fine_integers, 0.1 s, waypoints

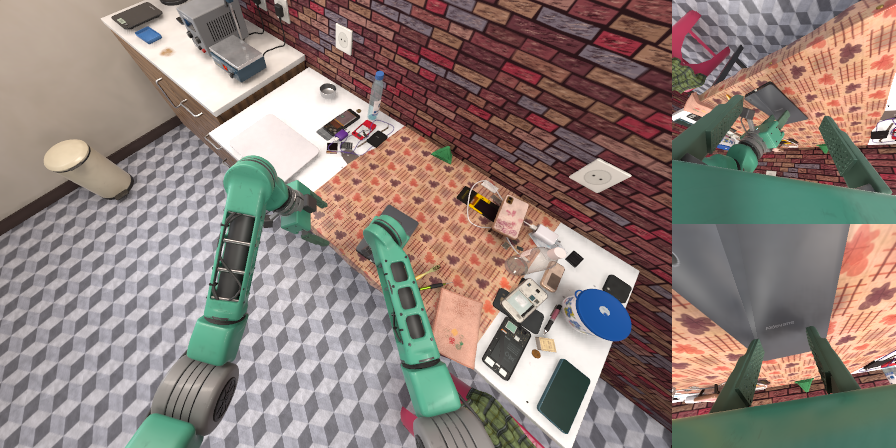R 558 -135 29, 44 -24 -87, 48 88 0, 56. L 497 79 162, 10 -49 -87, 98 20 0, 104. Base. Head 8 67. Camera 258 8 725, 39 6 -92, 14 -99 0
55766,-13458,2876,6552,25489,-1719,5600,49740,7860,16224,17115,20869,-4623,10400,0,0,0,1409,11622

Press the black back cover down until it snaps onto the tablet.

55734,-13475,1680,6495,25469,-1697,5599,49694,7864,16211,16963,21038,-4609,10400,10,23,-2,1409,11622
